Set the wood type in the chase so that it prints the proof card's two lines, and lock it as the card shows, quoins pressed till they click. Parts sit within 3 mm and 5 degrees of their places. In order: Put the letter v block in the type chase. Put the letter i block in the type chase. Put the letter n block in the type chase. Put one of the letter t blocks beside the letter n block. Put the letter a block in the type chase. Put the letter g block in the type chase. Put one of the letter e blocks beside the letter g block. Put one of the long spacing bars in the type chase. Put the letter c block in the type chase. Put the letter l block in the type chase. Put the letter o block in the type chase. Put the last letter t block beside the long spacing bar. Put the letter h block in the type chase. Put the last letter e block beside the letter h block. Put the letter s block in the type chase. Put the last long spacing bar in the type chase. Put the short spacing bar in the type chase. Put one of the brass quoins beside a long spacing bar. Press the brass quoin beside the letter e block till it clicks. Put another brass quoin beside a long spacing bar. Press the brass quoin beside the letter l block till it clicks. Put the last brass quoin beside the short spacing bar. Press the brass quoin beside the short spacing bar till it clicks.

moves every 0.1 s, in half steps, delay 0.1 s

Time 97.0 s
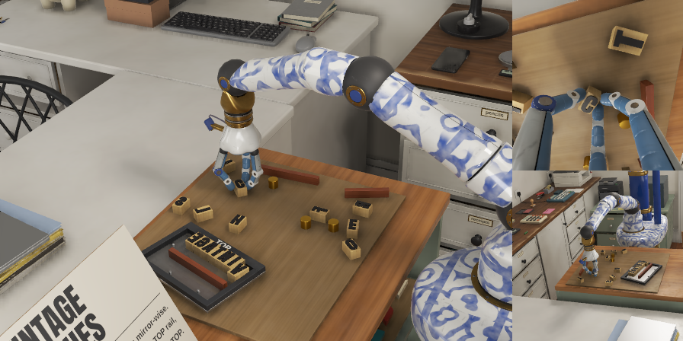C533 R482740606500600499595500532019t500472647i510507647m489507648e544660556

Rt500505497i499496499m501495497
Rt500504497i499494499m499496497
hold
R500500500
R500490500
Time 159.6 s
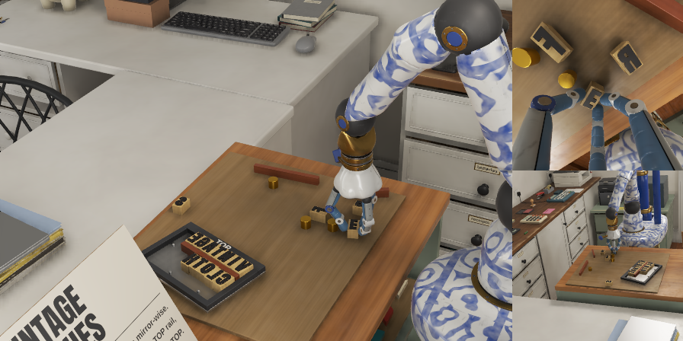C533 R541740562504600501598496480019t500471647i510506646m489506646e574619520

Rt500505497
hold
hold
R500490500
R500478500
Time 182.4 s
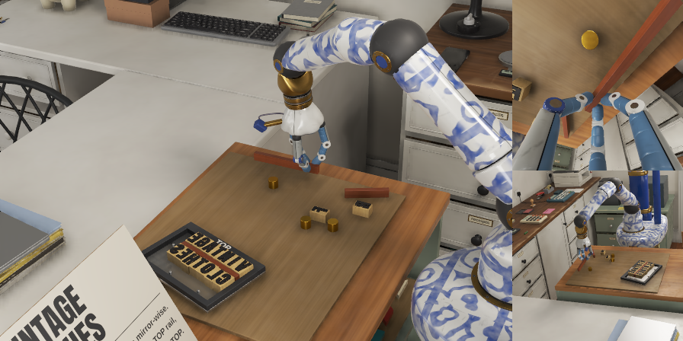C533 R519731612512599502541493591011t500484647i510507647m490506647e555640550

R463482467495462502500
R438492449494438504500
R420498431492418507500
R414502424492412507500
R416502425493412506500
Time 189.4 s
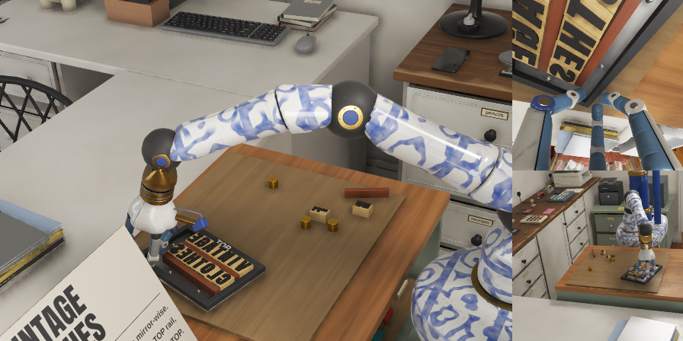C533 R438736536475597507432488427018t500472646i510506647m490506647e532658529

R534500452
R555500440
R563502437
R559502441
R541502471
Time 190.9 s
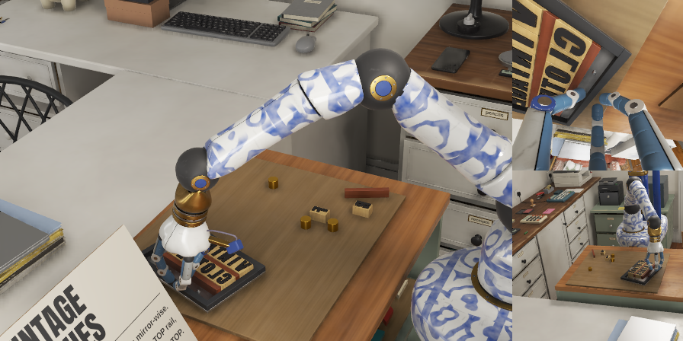C533 R454735521475597507432488427018t500472647i510506647m490506647e543642522

hold
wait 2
R500486500
R502472501500502500500
R519480516496514500500
R539494534494530499500
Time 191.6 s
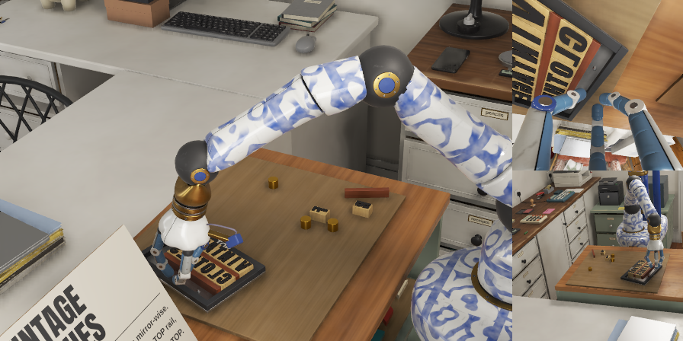C533 R456731522475597507429487431018t500472647i510506647m490506647e545639523

R560498555491548500500
R577500567487562500500
R586502576487568500500
R588502577487568500500
R588502577487568500500
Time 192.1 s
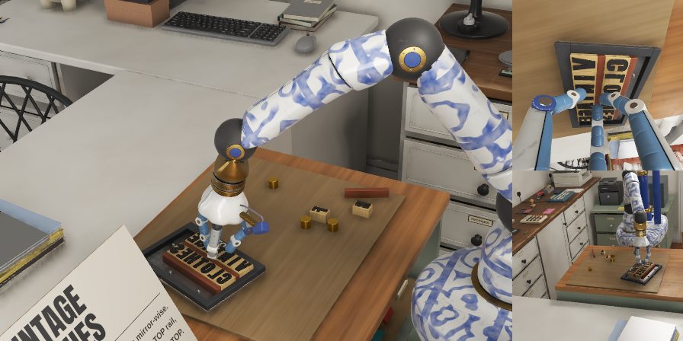C533 R476731540478597508404480481018t500472647i510506647m490506647e558629526

R588502577487568498500
R586502576489568499500
R584500575491568500500
R584500575491568500500
R584502575491568500500
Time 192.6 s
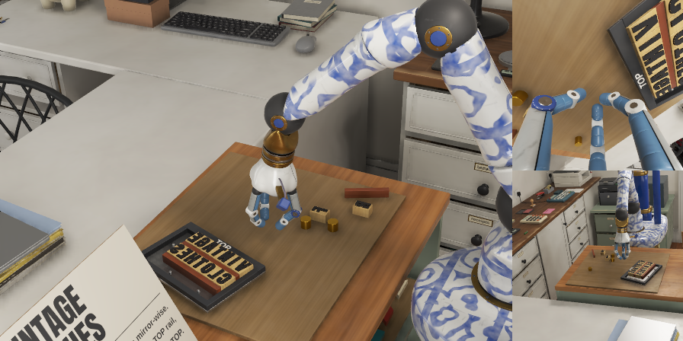C533 R502731564484598510417481552018t500472647i510506647m490506647e569623528

R588502577491570500500
R588502577493570501500
R586502576495570502500
R586502576495568502500
R586502576495568502500
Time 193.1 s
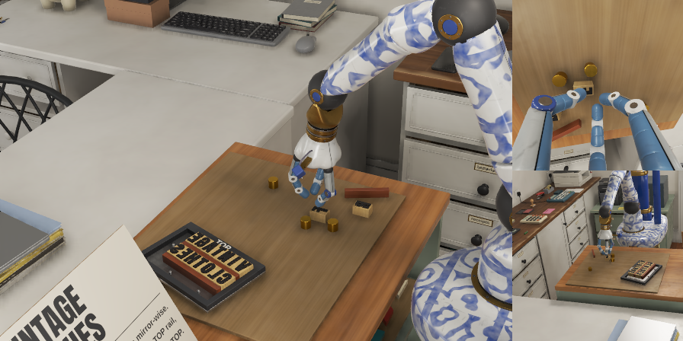C533 R523731584488599512462485591018t500472647i510506647m490506647e576620532

R583504572495566502500
R569510559497554501500
R548514543499540502500
R525510523500522500500
hold
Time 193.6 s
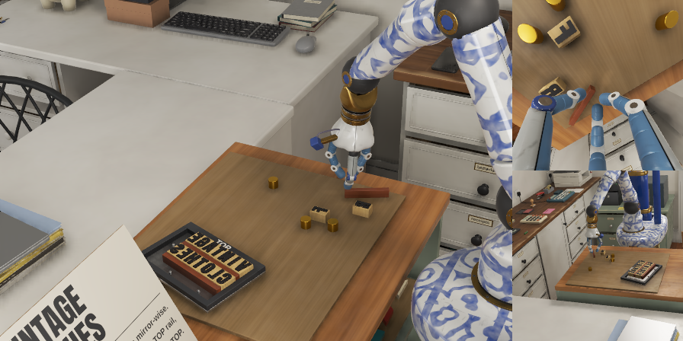C533 R539733598492599513505488599018t500472647i510506647m490506647e577621536

hold
hold
R503514499
R505528498
R503532499
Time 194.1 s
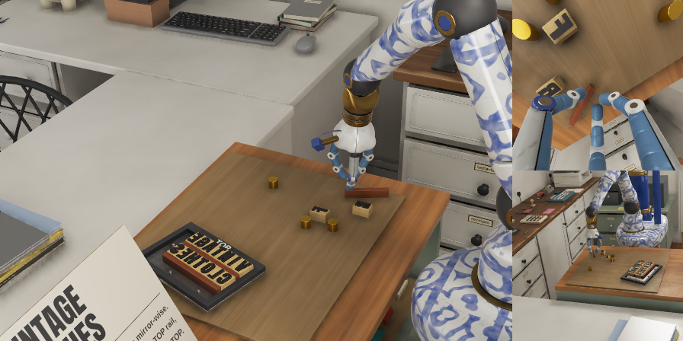C533 R540736598492599513505487599018t500472647i510506647m490506647e576622537

R501530498
R499522497
R500514496
R500508496
hold
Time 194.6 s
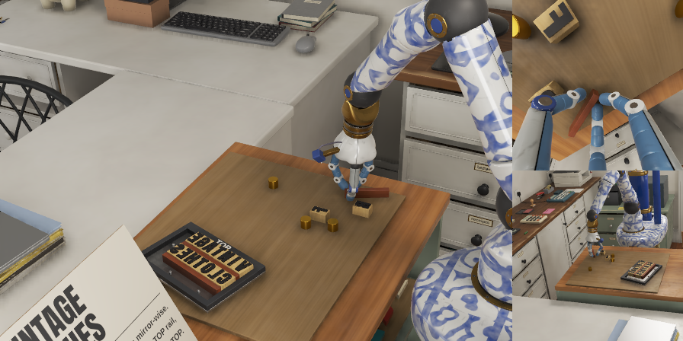C533 R540740597492599513505487599018t500472647i510506647m490506647e574623539

hold
hold
Rt500513500i499499500m502499500
hold
hold
Rt500506499i499499500
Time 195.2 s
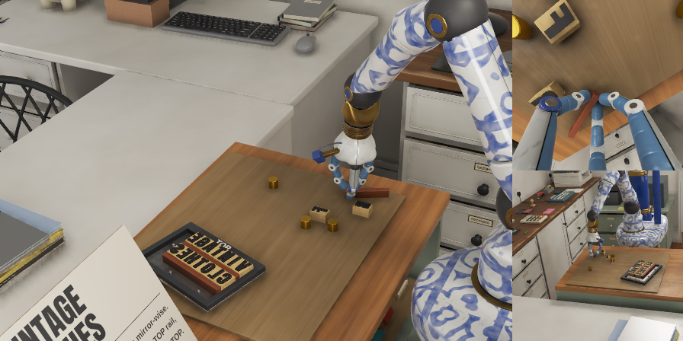C533 R540740597492599513505487599011t500481648i510506647m491506647e574623539

Rt500508497i498498499m502498498
Rt500509496i497497499m502497498
Rt500510494i496495498m503495497
Rt500511493i496493497m503493496
Ri496492496m503492496
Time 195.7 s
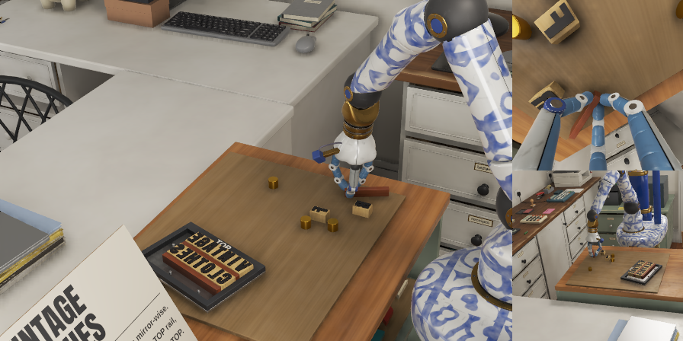C533 R540740597492599513505487599009t500484647i508507647m491507647e574623539

hold
hold
R500490500
R500476500
R500462500
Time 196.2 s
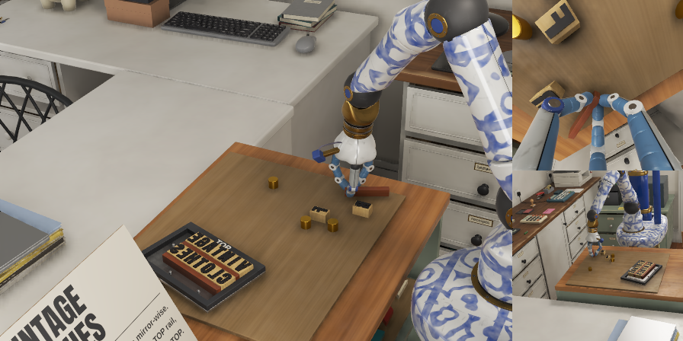C533 R540738597492599513505487599008t500484646i507506646m491506646e575622538

R496452498
R477458489500494500500
R450476474498488499500
R421492461498482499500
R398500449500476500500
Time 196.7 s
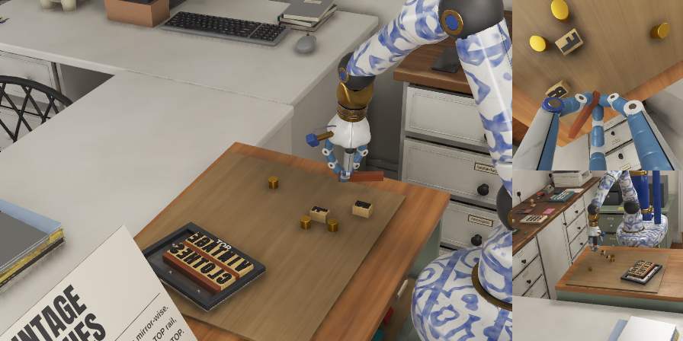C533 R532729593491599512499488599008t500484646i507506646m491506646e576620533

R390502443500474500500
R389502441498472499500
R390504442498472499500
R390504443499474502500
R388502442499474502500
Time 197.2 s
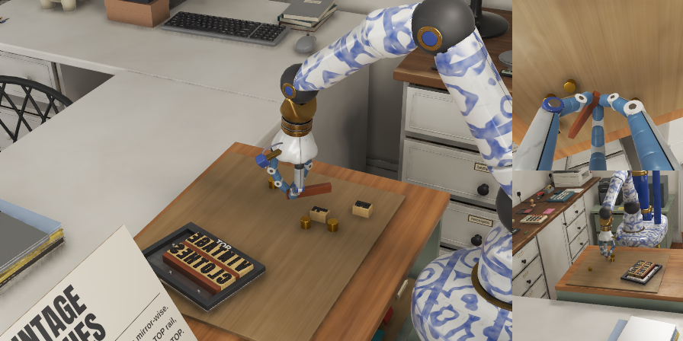C533 R502729576490599509474489596008t500484646i507506646m491506646e563626530

R388502442499474502500
R390504443501474503500
R390504443501472503500
R390502443499472502500
R390504443499474502500
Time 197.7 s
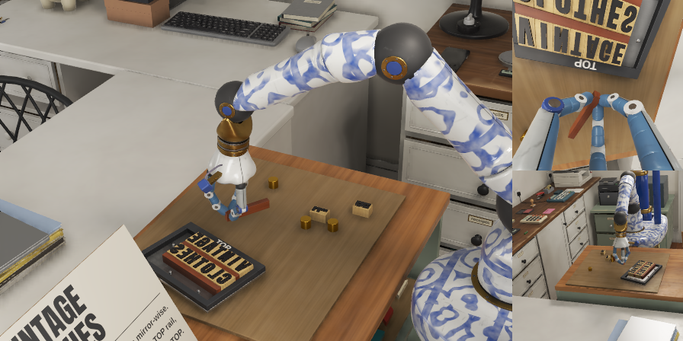C533 R471728560488599506450489586008t500484646i507506646m491506646e546639528

R390504443500474504500
R393504445500474504500
R413508454501478503500
R439512471501486503500
R467508486500492504500
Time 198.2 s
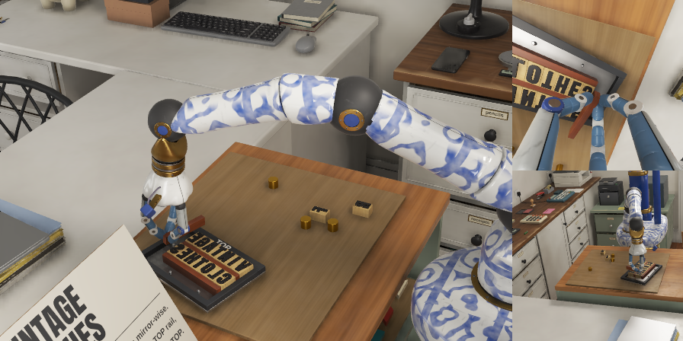C533 R444729545487599504432488573008t500484646i507506646m491506646e531661526

hold
hold
R502502501
hold
R500502500
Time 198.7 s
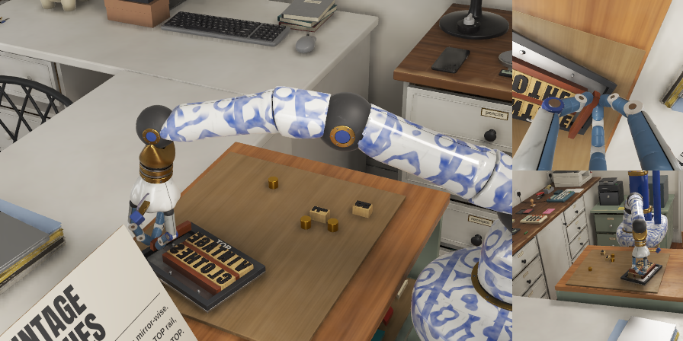C533 R441730544485599503431487571008t500484646i507506646m491506646e530662526

R494514499497498496500
R490526498494494493500
R494532499
R500526500
R503520499500500500500
